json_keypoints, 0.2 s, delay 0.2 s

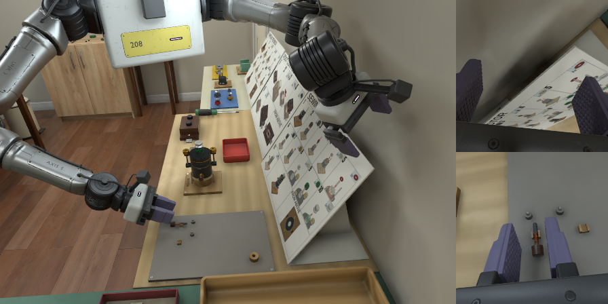R 460 -107 862, 30 83 -47, 94 -34 0, 28. L 702 253 1131, 11 60 -79, 21 -79 -57, 94. Base. Camera 1088 -167 1415, -79 30 -53, 38 92 -5
{"right": {"points": [423.7, -207.1, 918.1, 437.2, -99.3, 861.8, 482.4, -115.7, 861.8]}, "left": {"points": [688.2, 180.9, 1225.9, 714.0, 208.2, 1098.4, 689.6, 298.3, 1163.8]}, "base": [0.0, 0.0, 0.000]}

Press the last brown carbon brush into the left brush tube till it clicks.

{"right": {"points": [423.7, -206.3, 889.2, 436.7, -98.6, 832.6, 482.0, -115.0, 832.3]}, "left": {"points": [688.2, 181.1, 1225.9, 713.8, 208.5, 1098.4, 689.4, 298.6, 1163.9]}, "base": [-0.2, 0.1, 0.000]}
